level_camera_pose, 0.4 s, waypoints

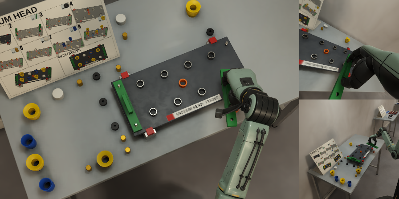R 260 1225 443, 0 100 0, -5 0 100, 58, tips 20 16 148, 31 97 150, 8 89 150, -14 52 67. Base. Camera 2245, 1 94 33, 100 -1 0
R565806361500600500495500600058t500500500i500500500m500500500r500500500 B500500500

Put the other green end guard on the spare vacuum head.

R565806361500600500495500600043t500513499i498489499m500499500 B549500499
